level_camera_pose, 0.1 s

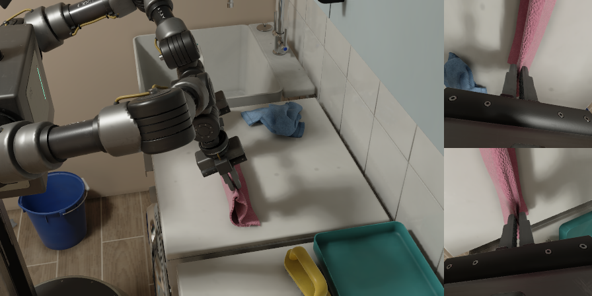R 6 887 1019, 32 95 5, 93 -32 16, 6. L -30 889 1228, 31 95 5, -93 32 -16, 7. Base. Camera 995, -2 61 80, 100 3 0
R502722505532595505593468516006 L492722557531595505407532484007 B500500500

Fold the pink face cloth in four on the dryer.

R498725504538592507591462515004 L489726556538592507409538484008
